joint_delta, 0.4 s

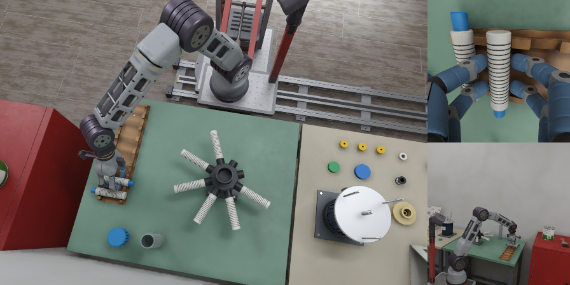R joints 36 21 96 17 46 133, 835 -321 789, 37 0 -93, -93 -1 -37, 25, tips 19 -20 146, 18 21 146, -18 20 146, -18 -20 146. Torso joints 99. Base. Camera 963 49 1804, -30 -6 -95, -17 98 0

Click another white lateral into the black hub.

R500500500500500500480t500516494i500478492m500477491r500524491 B500500500
